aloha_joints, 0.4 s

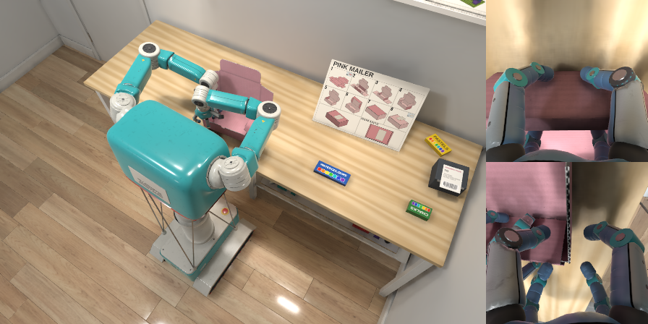R joints 89 11 -71 105 71 -88 -31, 324 102 80, 16 18 -97, -78 62 -1, 53, tips 0 -33 123, 33 0 123, 0 33 123, -34 0 123. L joints 85 46 -83 110 -94 79 133, 414 130 27, 0 1 -100, 62 78 0, 45, tips 0 29 123, 28 0 123, 0 -29 123, -28 0 123. Torso joints 325. Base. Camera -380 -684 1322, 41 34 -84, 58 -82 -5
[1.485, 0.805, -1.442, 1.927, -1.647, 1.377, 2.325, 0.35, 0.000, 0.029, 0.123, 0.028, 0.000, 0.123, 0.000, -0.029, 0.123, -0.028, 0.000, 0.123, 1.546, 0.186, -1.232, 1.838, 1.233, -1.539, -0.545, 0.42, 0.000, -0.033, 0.123, 0.033, 0.000, 0.123, 0.000, 0.033, 0.123, -0.034, 0.000, 0.123, 0.325, 0.000, 0.000, 0.000]

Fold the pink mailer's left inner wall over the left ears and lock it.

[1.485, 0.805, -1.442, 1.925, -1.646, 1.378, 2.323, 0.35, 0.000, 0.028, 0.122, 0.028, 0.001, 0.123, 0.000, -0.029, 0.123, -0.027, 0.001, 0.123, 1.528, 0.191, -1.251, 1.838, 1.225, -1.529, -0.553, 0.42, 0.000, -0.033, 0.123, 0.033, 0.000, 0.123, 0.000, 0.033, 0.123, -0.032, 0.000, 0.123, 0.324, 0.000, 0.000, 0.000]
